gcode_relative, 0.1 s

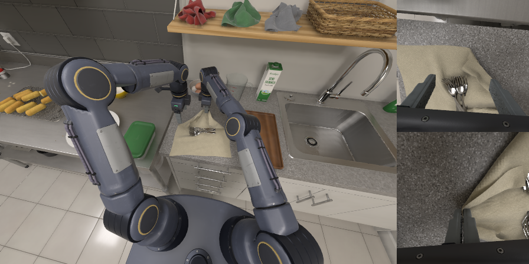R 636 86 39, 0 0 -100, -100 0 0, 2. L 510 190 118, 0 0 -100, 100 1 0, 82. Base. Head 11 54. Camera 46 16 636, 58 12 -81, 20 -98 0

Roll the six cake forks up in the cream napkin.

T1 G91 G1 X-0.1 Y0.0 Z-2.1 A0.0 B0.0 C0.0 S4.3
